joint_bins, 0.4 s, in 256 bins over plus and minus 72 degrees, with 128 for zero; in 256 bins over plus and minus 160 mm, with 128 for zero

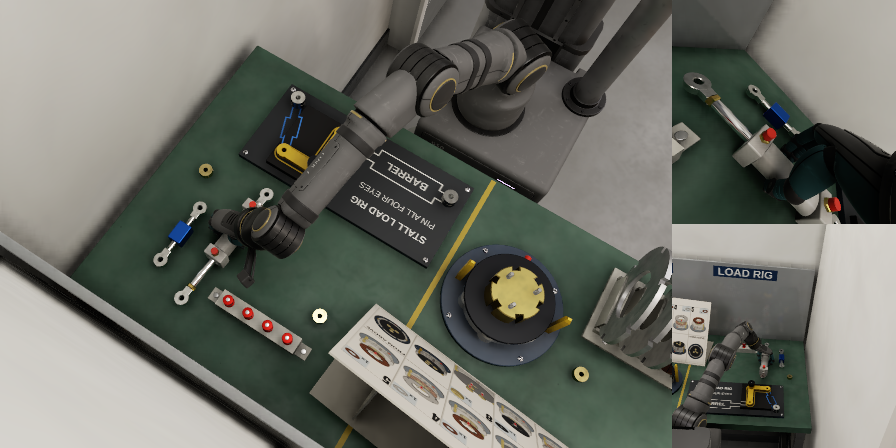R joints 26 55 17 58 -54 69 97, 575 -265 19, 0 0 -100, -6 -100 0, 25, tips 13 20 104, 17 58 105, 3 58 105. Torso joints 522. Base. Camera 789 38 1066, -30 -14 -94, -53 85 4

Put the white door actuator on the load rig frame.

128 116 128 128 134 142 126 31 128 128 128 128 128 128 128 128 128 128 128 128 128
